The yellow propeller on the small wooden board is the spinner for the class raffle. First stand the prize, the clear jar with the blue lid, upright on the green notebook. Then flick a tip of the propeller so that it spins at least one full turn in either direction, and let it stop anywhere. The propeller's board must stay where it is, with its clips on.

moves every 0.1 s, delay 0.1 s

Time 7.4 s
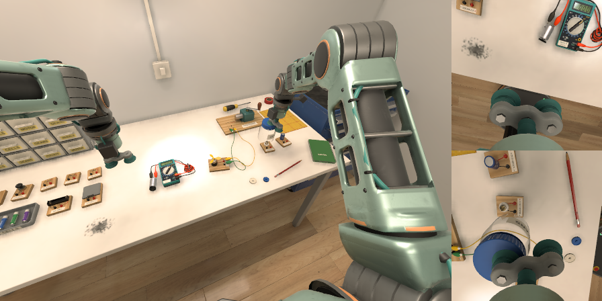C545 R551625407496600506554507416000e550532334 L424603339500600500592500539040e422514268

R556499500
R557499501497500498500e523511505
R557500500497500498500
R557501500
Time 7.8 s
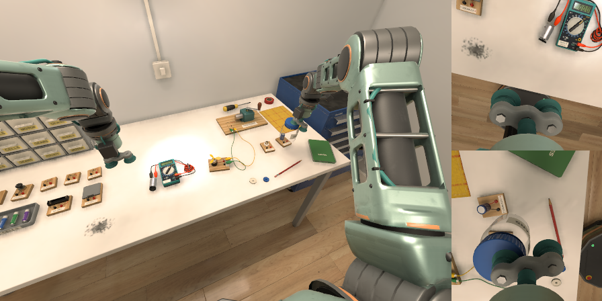C545 R572625407497600505554506416000e561534335 L424603339500600500592500539040e423514268

R557501500497500498500
R557505500
R555510500497501498500
R551517500
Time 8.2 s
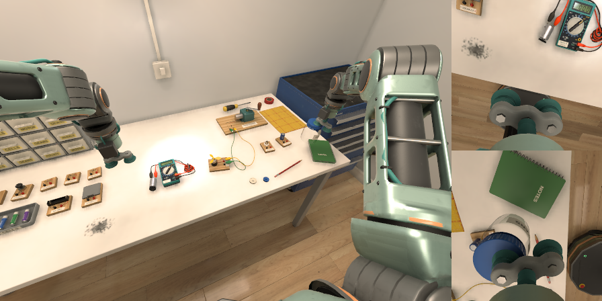C545 R600626408497600503554504416000e575541336 L424603339500600500592500539040e422514268

R545522500497500497500
R534521500
R522516500
R510508500
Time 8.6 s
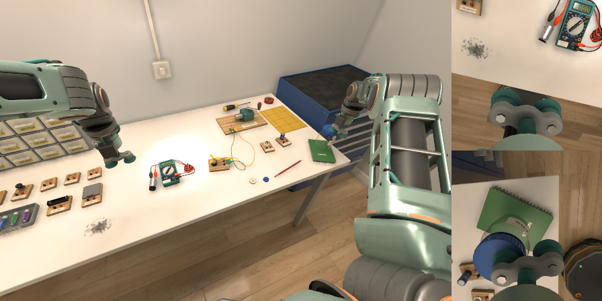C545 R617635408498600502554502416000e586553337 L424603339500600500592500539040e422514268

hold
hold
hold
R499500499
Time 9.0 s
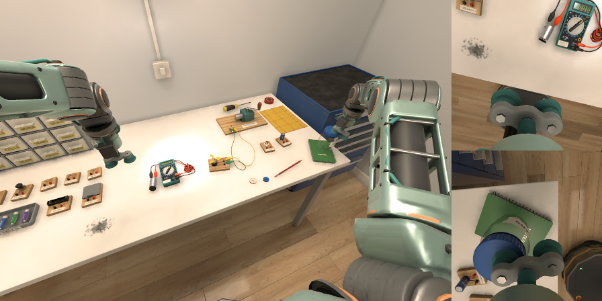C545 R619636409499600502554502416000e588556338 L424603339500600500592500539040e423514268

hold
R498507500
R496516500
R496518500
R498515499
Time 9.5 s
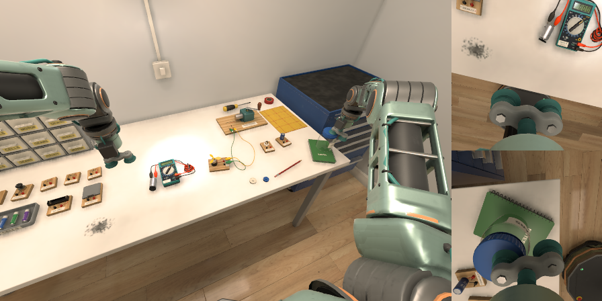C545 R618639409499600502554502416000e588558339 L424603339500600500592500539040e423514268

R500508499
R500503499
hold
hold
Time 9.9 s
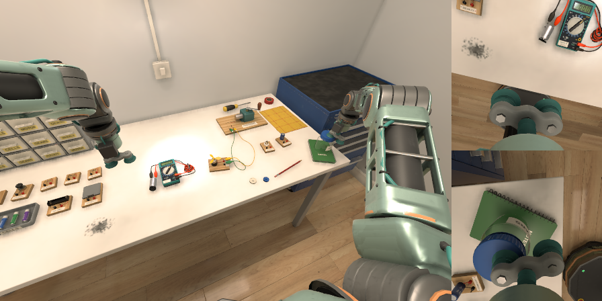C545 R617643409499600503554503416000e588560339 L424603339500600500592500539040e423514268

R500501499497500499530
R500498499
R499489499
R496479498
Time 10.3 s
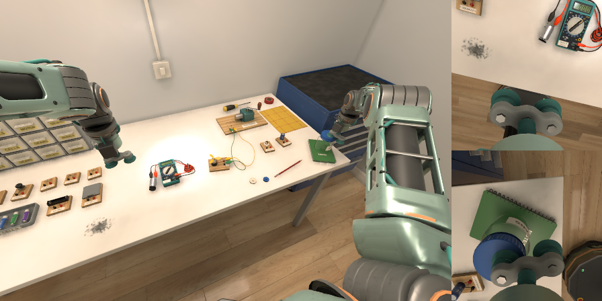C545 R617642408499600501554502416040e588560339 L424603339500600500592500539040e422514268

R483471497502501500500
R469468495506502502500
R457476494508502504500
R450488493508502504500
